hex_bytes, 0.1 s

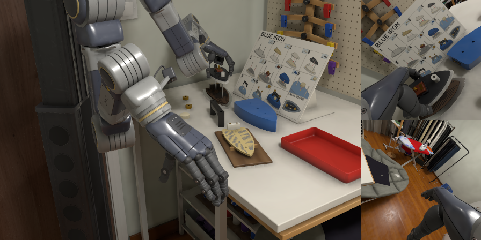R 4 401 618, 0 100 0, 88 0 -48, 96, tips 15 -12 123, 21 106 124, 4 106 125, -13 107 122, -28 104 102. L 138 512 1612, 1 100 0, -99 1 -16, 75, tips 16 -3 125, 24 -92 126, 6 -94 125, -10 -42 56, -22 -42 51. Base. Camera 1441, -2 41 91, 100 4 0

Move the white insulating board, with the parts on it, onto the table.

8008008008008008000008008008008008008008008008008008008008008008008017FF77D800800800601800800800800800800800800800800800800800800800800800800
